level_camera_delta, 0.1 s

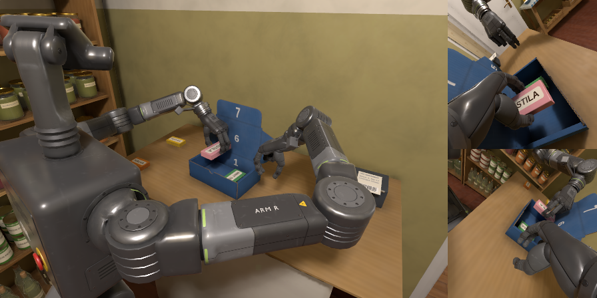R 146 465 674, 0 100 0, -84 0 55, 32, tips 15 23 124, 24 70 125, 6 70 125, -10 41 66, -21 39 60. L -25 484 866, 8 100 -4, -79 9 61, 50, tips 15 -12 124, 24 -76 125, 6 -77 125, -10 -42 56, -22 -42 51. Base. Camera 1469, 0 49 87, 100 -1 0

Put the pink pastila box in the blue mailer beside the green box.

R500500500500500500501t500500500i500500500m499500500r500500500l500500500 L500514499500500500485t501485498i499508499m500507499r500501500l501501501 B500500500
